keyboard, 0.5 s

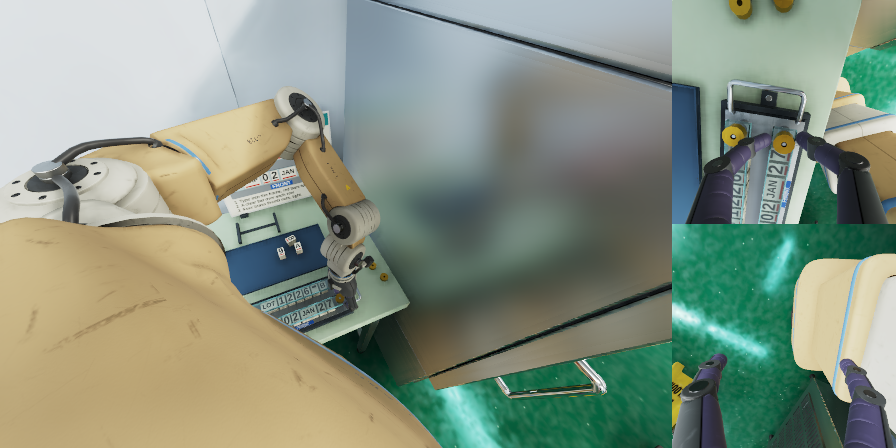R 210 923 -296, 0 100 0, -73 0 68, 126, tips 0 -74 146, 0 74 147. L 14 608 243, 1 100 1, 55 0 -83, 28, tips 0 22 145, 0 -22 146. Base. Head 43 50. Camera 1519, 0 77 64, 100 0 0

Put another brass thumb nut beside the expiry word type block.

L> a1 r27 s1 z3 index 0 -1 0
